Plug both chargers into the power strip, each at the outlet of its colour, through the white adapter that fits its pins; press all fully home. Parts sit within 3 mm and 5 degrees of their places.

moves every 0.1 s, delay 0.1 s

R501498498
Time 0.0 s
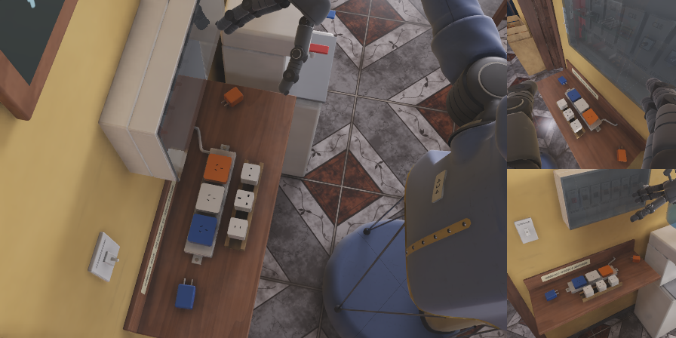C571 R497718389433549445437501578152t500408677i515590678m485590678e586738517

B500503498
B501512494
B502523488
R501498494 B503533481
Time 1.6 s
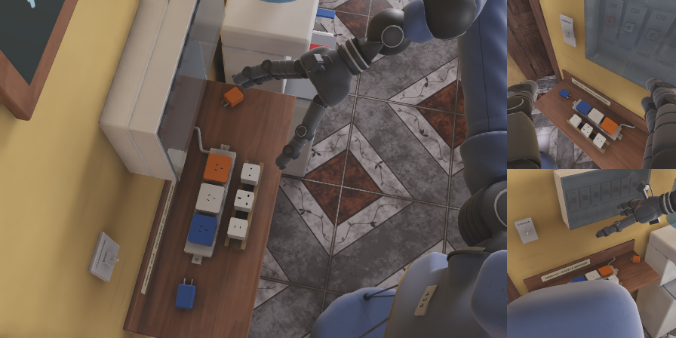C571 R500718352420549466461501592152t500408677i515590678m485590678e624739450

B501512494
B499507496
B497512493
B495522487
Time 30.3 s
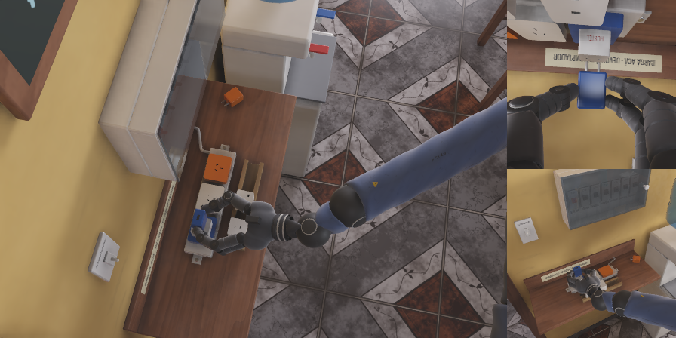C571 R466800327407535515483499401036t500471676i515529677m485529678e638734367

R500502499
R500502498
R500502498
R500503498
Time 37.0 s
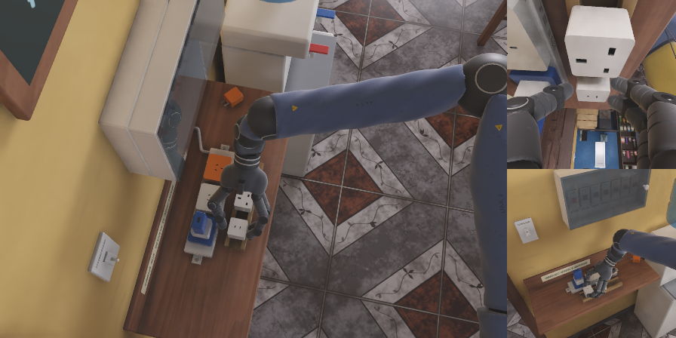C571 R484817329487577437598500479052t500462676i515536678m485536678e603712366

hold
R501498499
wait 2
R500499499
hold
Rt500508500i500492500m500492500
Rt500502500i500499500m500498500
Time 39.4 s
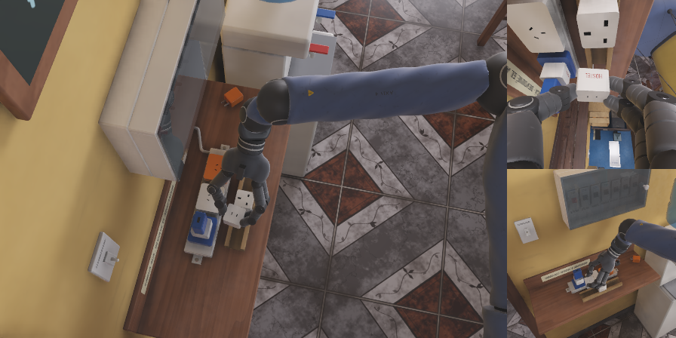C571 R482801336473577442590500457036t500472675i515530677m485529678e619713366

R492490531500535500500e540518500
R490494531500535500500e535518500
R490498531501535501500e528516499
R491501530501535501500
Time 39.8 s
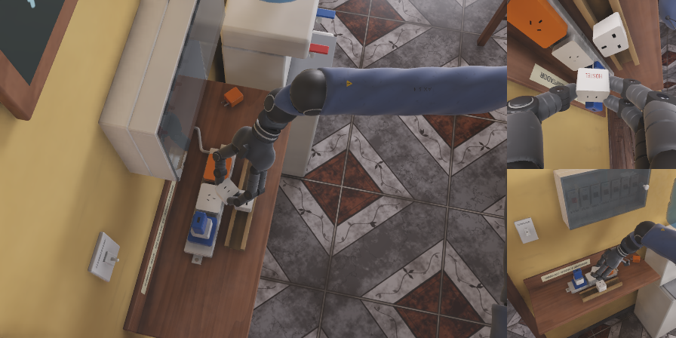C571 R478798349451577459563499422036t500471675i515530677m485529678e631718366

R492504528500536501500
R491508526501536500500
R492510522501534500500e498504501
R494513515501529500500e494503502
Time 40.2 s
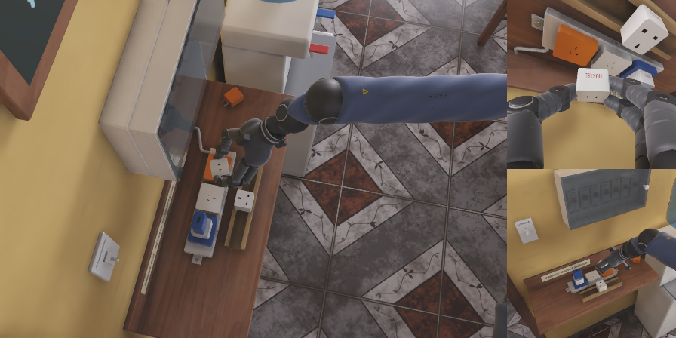C571 R473800364436577494509500400036t500471675i515530677m485529678e636722366

R496513509501522501500e492503502
R498513505501514500500
R500510501501508500500
R500504499
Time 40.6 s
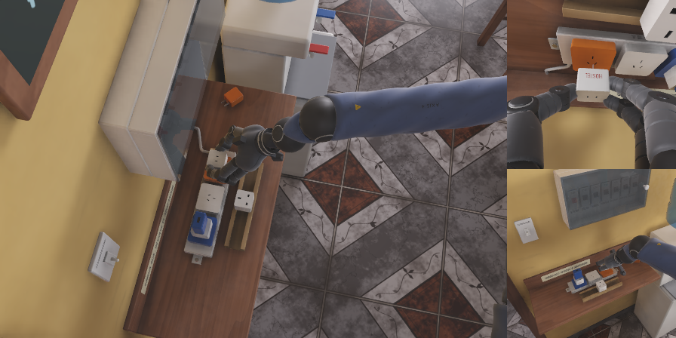C571 R472806369437577512481500402036t500472675i515530677m485529678e633723367

hold
hold
hold
hold
hold
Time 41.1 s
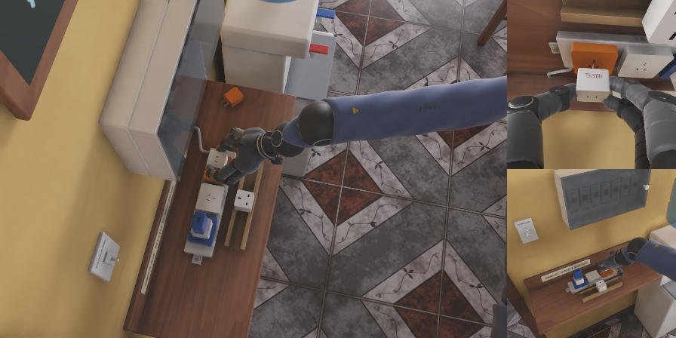C571 R472807369437576513479500402036t500472675i515530677m485529678e633723367

R500501499500499501500
R500503499499498502500
R500504499498498501500
R500502499
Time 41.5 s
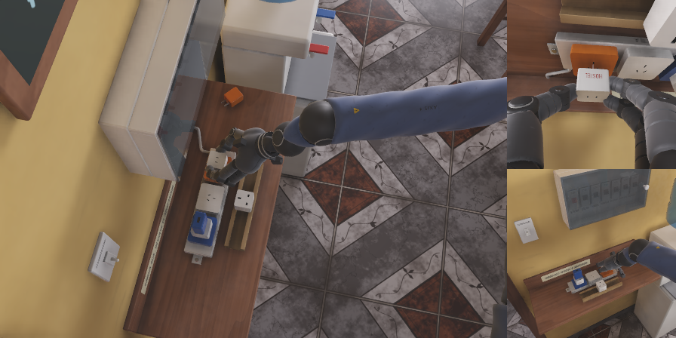C571 R472809369436576511481498402036t500472675i515530677m485529678e634725367

R500502498
R500502498
R500504498
R500506498
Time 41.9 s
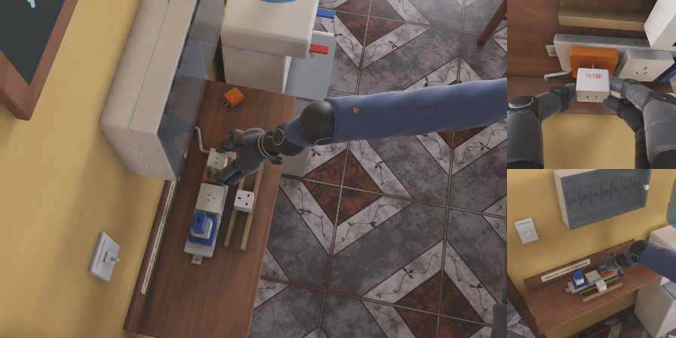C571 R471810369435576511482498402036t500471675i515530677m485529678e634725367

R500506499
R501506499
R501506499
R501506498
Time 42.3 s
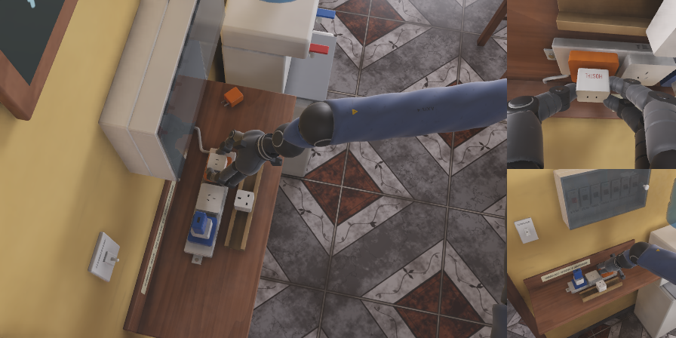C571 R471812369435576510482498402036t500472675i515530677m485529678e634726367

R501508498
R501509499
R501511499
R500510499
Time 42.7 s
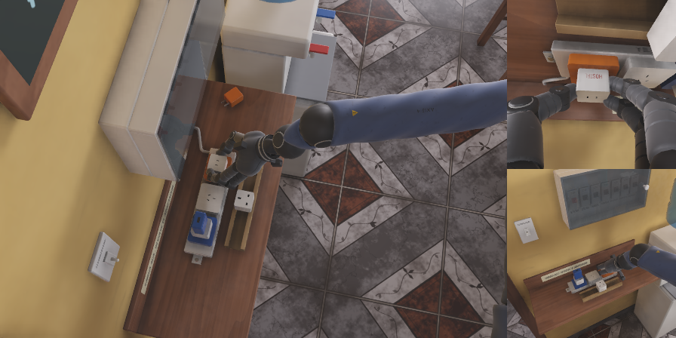C571 R471813369435575510482498402036t500472675i515530677m485529678e634727367

R501512499
R501498499500500500500
R501498499
hold
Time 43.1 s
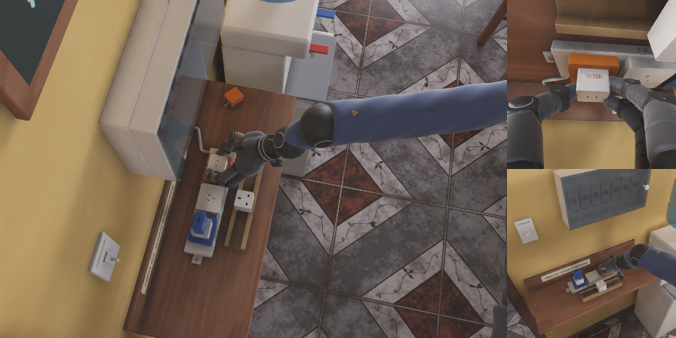C571 R471813369435575510482498402036t500472675i515530677m485530678e634728368

hold
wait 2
R501499499500500499500t500514496i500489497m500488497
Rt500501500i500499500m500499500
Rt500499500i500501500m500501500
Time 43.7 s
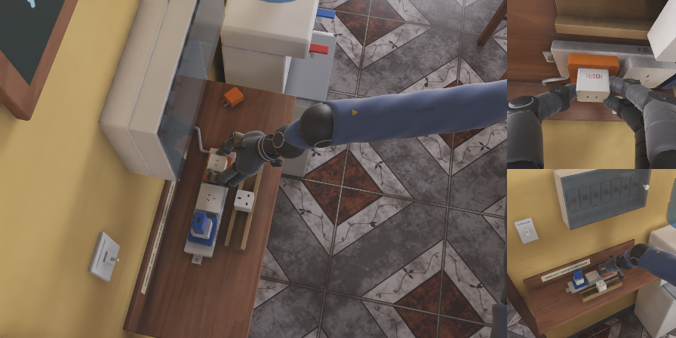C571 R471813369435576510482498402037t500471675i515530677m485530678e634727368

Rt500497500i500502500m500502500
Rt500497500i500503500m500503500
Rt500493500i500506500m500507500
R500498498t500493501i500506500m500507500
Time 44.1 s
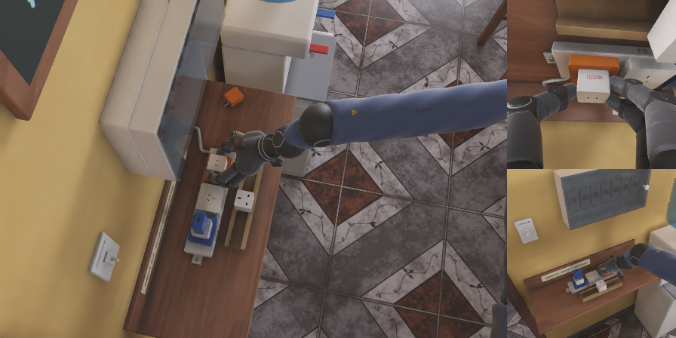C571 R472814369436576510482498402044t500468675i515534678m485534678e634727367

Rt500494501i500504500m500504500
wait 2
Rt500499500
hold
R502492499
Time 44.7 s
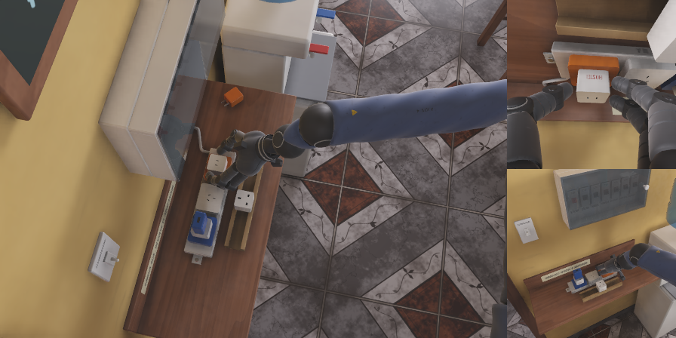C571 R472814369435576510482498402056t500461676i515538678m485539678e634727368

R505481500
R508472504497503500500
R510468512490510499500e508490497
R509470520483517497500
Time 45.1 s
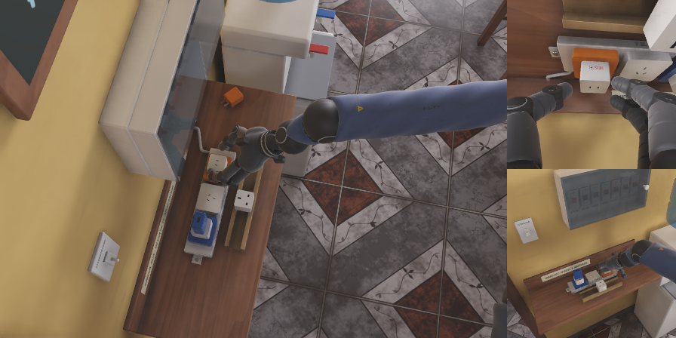C571 R474805371436576510478494403056t500460676i515538678m485539678e638725366

R507475527477522496500
R506483531474526495500
R505488534474528494500
R505492534475528494500e482494502
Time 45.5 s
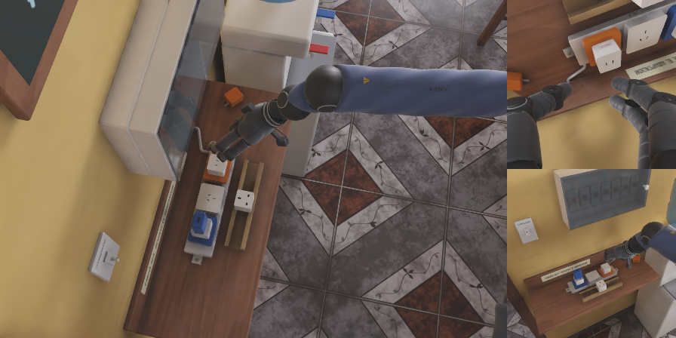C571 R477797383442582503446465423056t500460676i515538678m485539678e634722367

R505494534476529493500
R505496534477530492500
R504499535478530491500
R504502534479530491500
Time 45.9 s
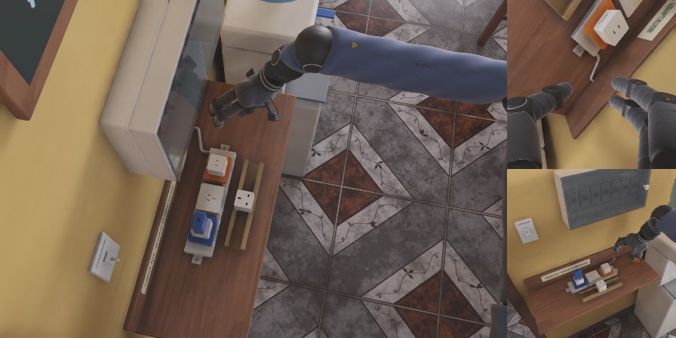C571 R480795399451587495418452470056t500460676i515538678m485539678e625720368

R503504533480530490500e463499502
R504506532481531489500e460498501
R503507531482532488500e456500500
R502510528483532488500e452496498
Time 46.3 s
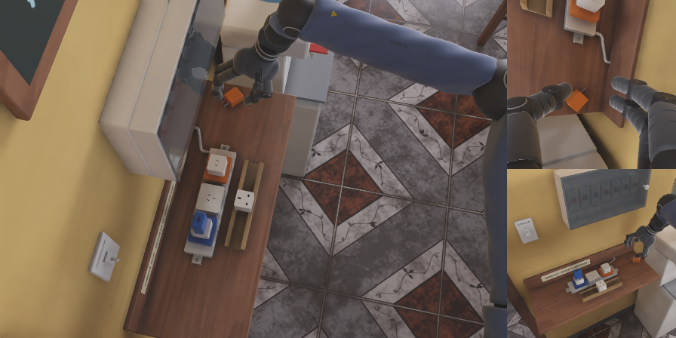C571 R482798414460591487410464525056t500460676i515538678m485539678e609719368

R501514525484532487500e447492495
R501515521486530487500e447493493
R501516515488526489500e452497493
R501516508492519492500e463503495
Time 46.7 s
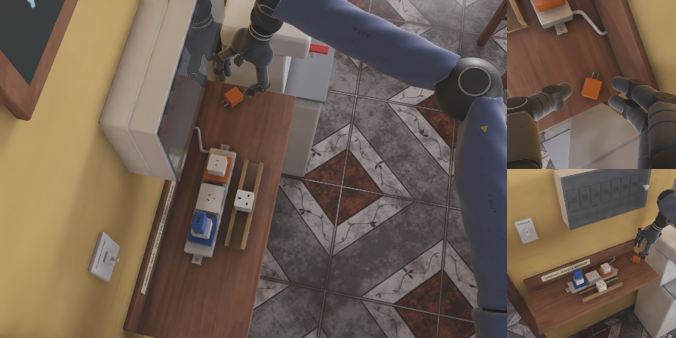C571 R482805425470593480429492569056t500460676i515538678m485539678e589716366

R500516503497510495500
R500512500500504498500
hold
hold
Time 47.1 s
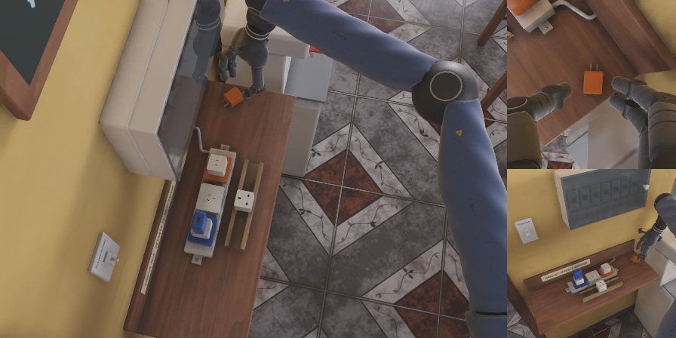C571 R482811427473594479439500579056t500460676i515538678m485539678e586718366

R500498497
hold
R499504498t500505500i500495500m500495500
R497512498
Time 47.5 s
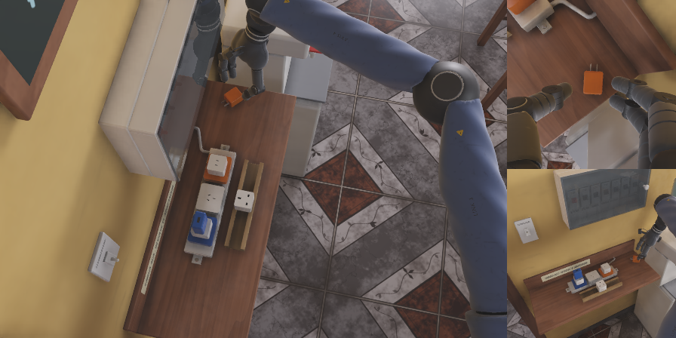C571 R482812427473594480439499579056t500460676i515538678m485539678e586719366

R496518497t500505500m500495500
R497520497
R498518497t500508498i500494499m500494498
R499512497t500502500i500499500m500498500
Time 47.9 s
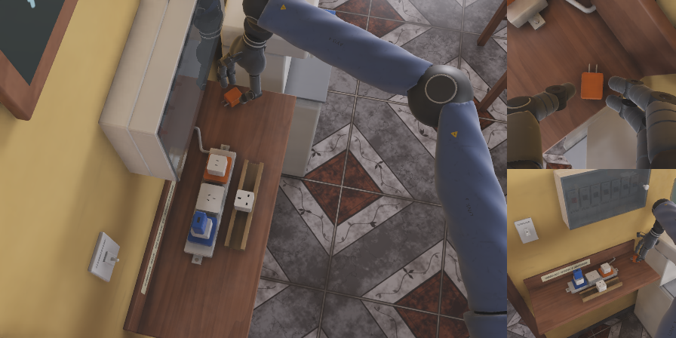C571 R481819426473594479439500579046t500466676i515534678m485533678e584722366

R500507497t500499500m500501500
Rt500496501m500502501
hold
hold
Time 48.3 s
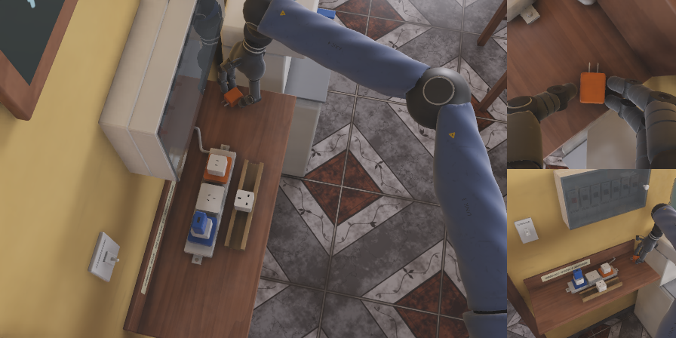C571 R480823426473594479439500579043t500467676i515532678m485532678e585725367

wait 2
Rt500504500i500497500m500495500
Rt500512500i500489500m500488500
Rt500506499i500495500m500495499
Rt500515495i500488497m500488496
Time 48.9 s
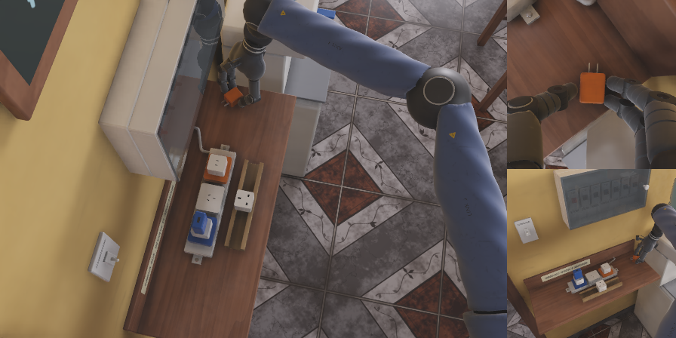C571 R480823426473594479439499579033t500472677i515527678m485527679e585725367

Rt500524489i500481493m500481492
Rt500527488i500479492m500479492
R500497498t500527489i500478493m500478493
R500491498
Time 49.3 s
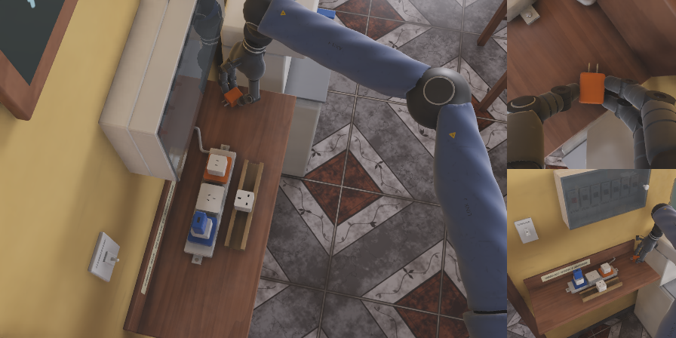C571 R480823426473594479439499579030t500474675i515526677m485526677e585725367

R500484497
R500479493501497502500i500478492e501491499
R500477487503493504500e514491501
R499479481508486510500e536493504
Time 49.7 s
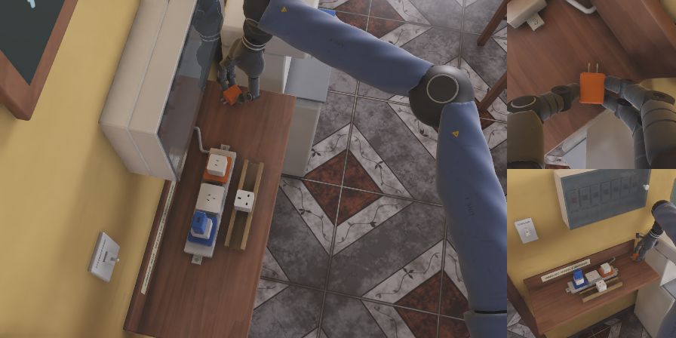C571 R480817424471594480436497577030t500474675i515526678m485526678e589720367

R499483476512478515500
R499484472516474518500
R497485468518473519500
R496485466520473519500
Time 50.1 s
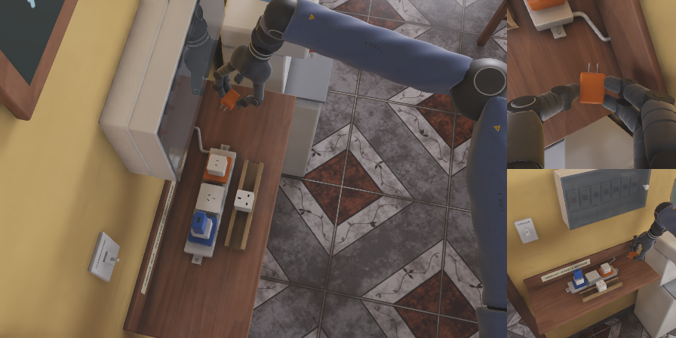C571 R479811416459590486420473554030t500474675i515526678m485526678e608719368

R497487466522474518500
R497488466524475517500e548509496
R497488466525475516500
R496488465526476515500
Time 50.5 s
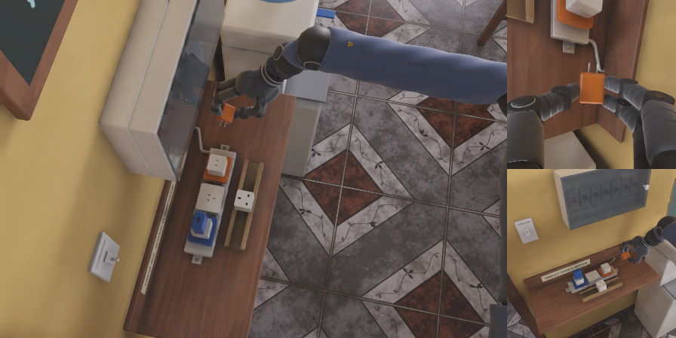C571 R477804400439579496421439500030t500474675i515526678m485526678e635723367

R496489466528478515500
R497490467530479514500
R497491468531480513500e530512494
R497492469532481512500
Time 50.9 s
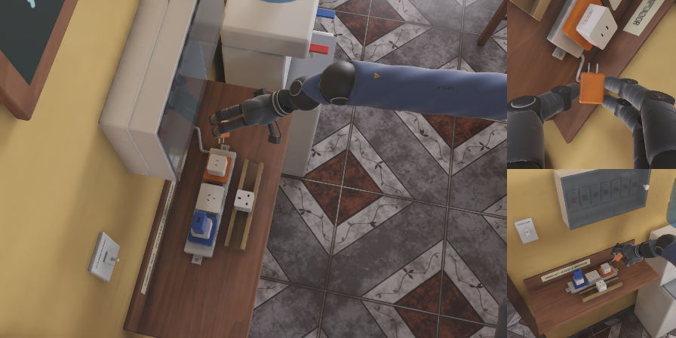C571 R475800386424565505442437449030t500474675i515526678m485526678e649728364

R497493470533483511500
R497495472534485510500
R498496475535486510500
R498499480532489508500e510512498
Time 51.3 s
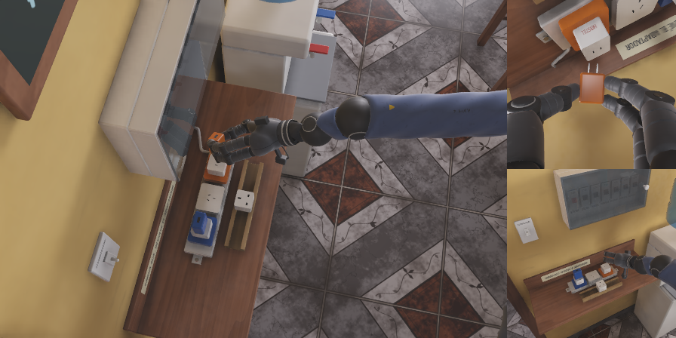C571 R473797374414548514467466412030t500474675i515526678m485526678e656734363

R499501485526492507500
R499503490519495505500
R500506493512497503500
R500503496
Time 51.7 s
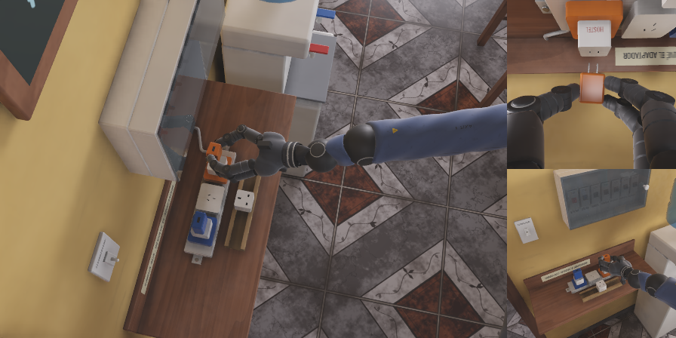C571 R473798370409536519478495403030t500474675i515526678m485526678e657737362

R500501498502499501500
hold
hold
hold
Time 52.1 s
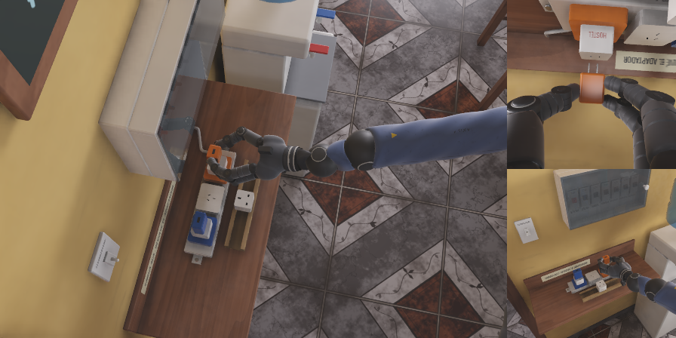C571 R472799369408534519480500402030t500474675i515526678m485526678e657738363

hold
R501499498t500525490m500478492
R502500497500498499500
R503501497500497499500
R503501498500498499500
R501502498
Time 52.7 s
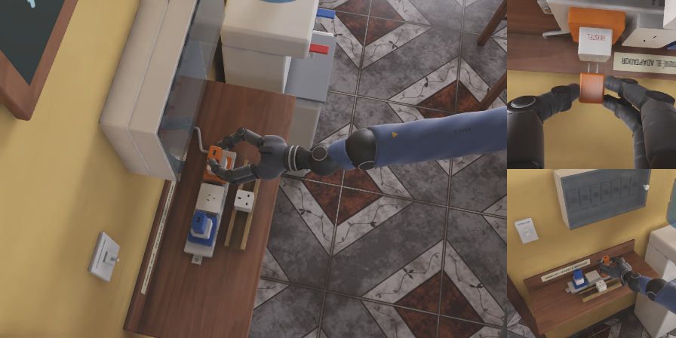C571 R473800368408535517482500402030t500474675i515526678m485526678e658738362

R500501498
R500502499
R500502499
R500503498
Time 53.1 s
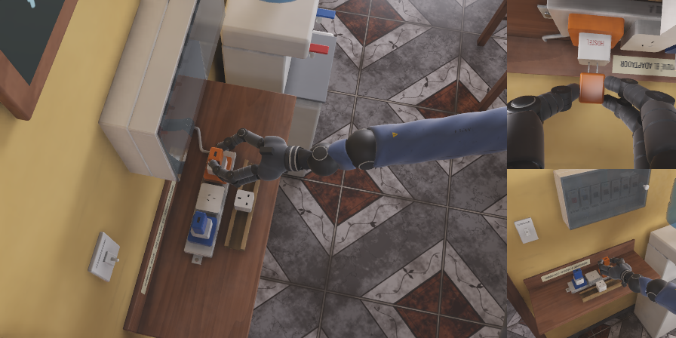C571 R473801368408535516483500402030t500474675i515526678m485526678e658739362

R500504498
R501504499
R501505499
R500507499
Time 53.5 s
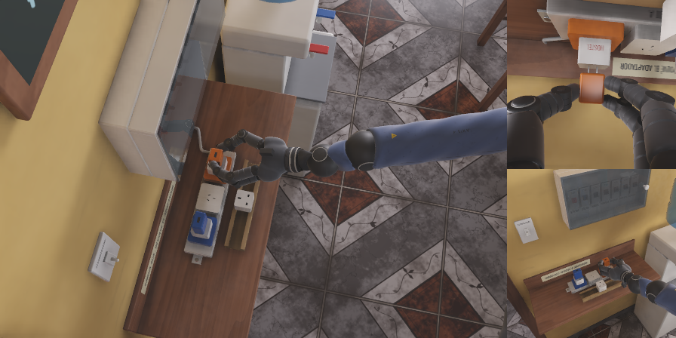C571 R473803368408535516483500402030t500474675i515526678m485526678e658739362

R500507499
R501507499
R500508499
R500510499
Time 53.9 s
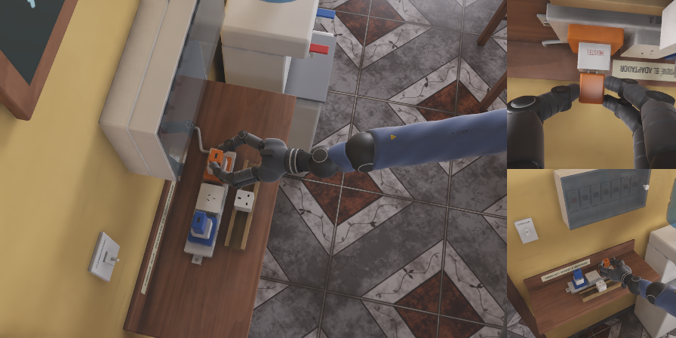C571 R473804368407534516483500402030t500474675i515526678m485526677e657740363

R500511499
R501511499
R501513499t500526489
R500498499500500499500
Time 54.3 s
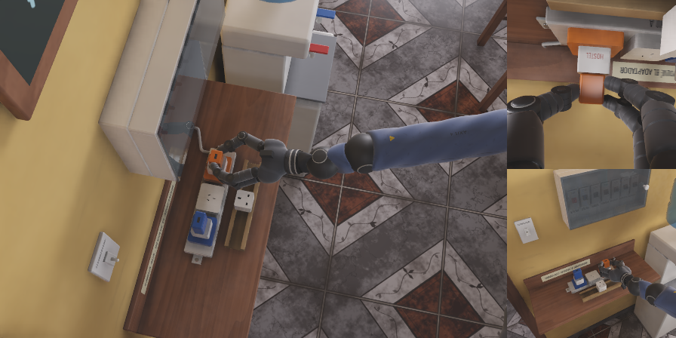C571 R473805368407534516483500402030t500474675i515526677m485526678e657741363

hold
hold
hold
hold
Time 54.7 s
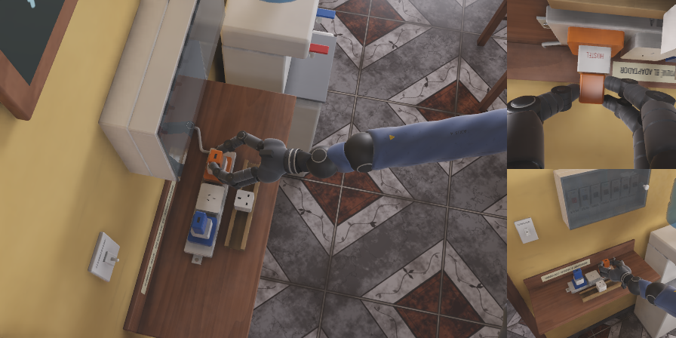C571 R473805368408534516483500402030t500474675i515526677m485526678e657741363

hold
R501499498t500516494i500487496m500487496
Rt500503499i500498499m500498499
Rt500499500i500501500m500501500
Rt500498500i500502500m500502500
Rt500497500i500503500m500503500
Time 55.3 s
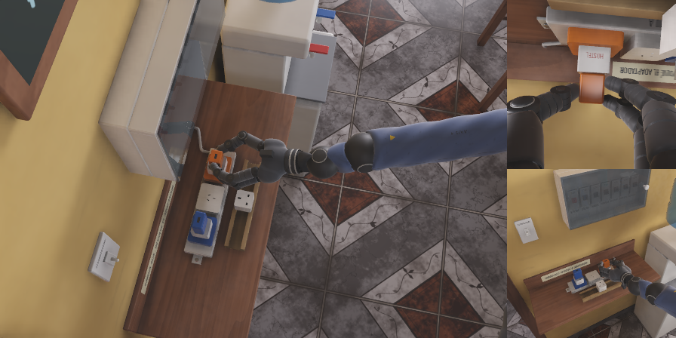C571 R473805368408534516483500402034t500472676i515528678m485528678e657741363

Rt500494500i500506500m500507500
Rt500484501i500514500m500515500
Rt500482501i500517500m500518500
Rm500513500
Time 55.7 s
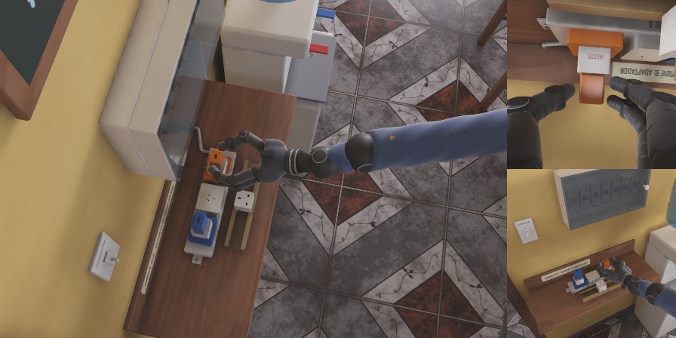C571 R473805368408534516483500402061t500457676i515540678m485541678e657741363

hold
Ri500503500
Rt500499500
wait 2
R502495498
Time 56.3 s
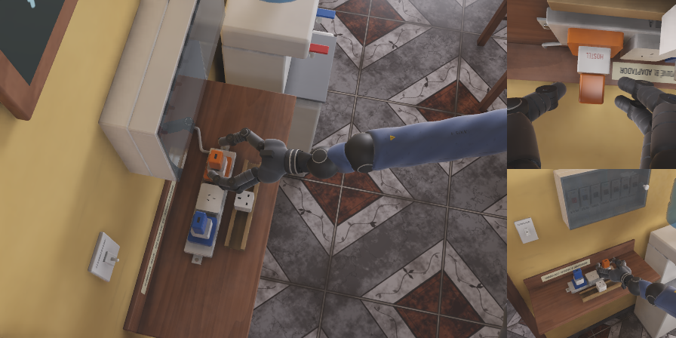C571 R473805368408534516483500402074t500451677i515547678m485547678e657741363

R507486497
R514477496
R520469495
R523466494
